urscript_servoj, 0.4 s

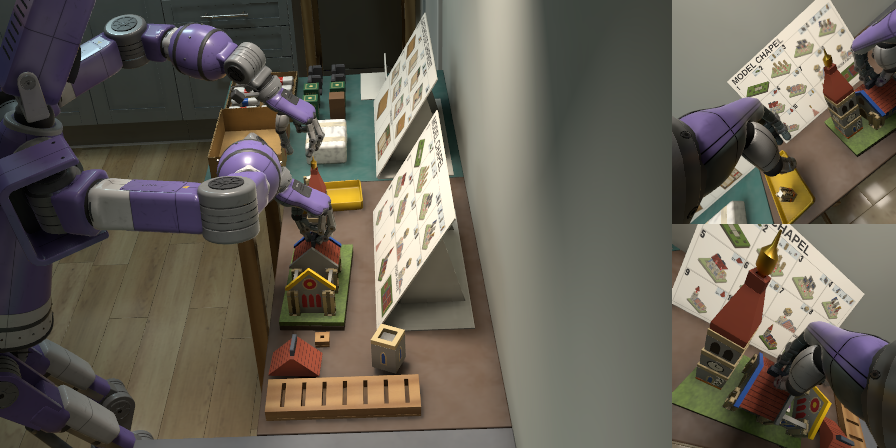R joints 120 50 -108 117 -129 88 -73, 514 -227 138, 1 -3 -100, 80 -60 3, 6, tips 15 33 124, 24 53 126, 6 54 125, -10 34 66. L joints 123 24 -100 84 85 -51 24, 595 -13 211, 0 0 -100, -76 65 0, 28, tips 15 -25 124, 23 -68 126, 6 -69 125, -9 -40 66. Torso joints 454. Base. Camera -103 -1550 1166, 37 74 -57, 87 -49 -7
servoj([2.0931, 0.8803, -1.8768, 2.0353, -2.2529, 1.5371, -1.2671]) # right
rq_move(240) # right
set_thumb([0.015, 0.033, 0.124]) # right
set_index([0.024, 0.053, 0.126]) # right
set_middle([0.006, 0.054, 0.125]) # right
set_ring([-0.010, 0.034, 0.066]) # right
servoj([2.1470, 0.4269, -1.7375, 1.4664, 1.4872, -0.8852, 0.4135]) # left
rq_move(179) # left
set_thumb([0.015, -0.025, 0.124]) # left
set_index([0.023, -0.068, 0.126]) # left
set_middle([0.006, -0.069, 0.125]) # left
set_ring([-0.009, -0.040, 0.066]) # left
set_torso([0.454])
set_base([0.000, 0.000, 0.0000])

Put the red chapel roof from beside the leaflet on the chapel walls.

servoj([2.1162, 0.8829, -1.8602, 2.0437, -2.2248, 1.5581, -1.2815]) # right
rq_move(188) # right
set_thumb([0.015, 0.024, 0.124]) # right
set_index([0.024, 0.067, 0.126]) # right
set_middle([0.006, 0.066, 0.125]) # right
set_ring([-0.010, 0.037, 0.066]) # right
rq_move(181) # left
set_middle([0.007, -0.068, 0.126]) # left
set_ring([-0.009, -0.039, 0.066]) # left
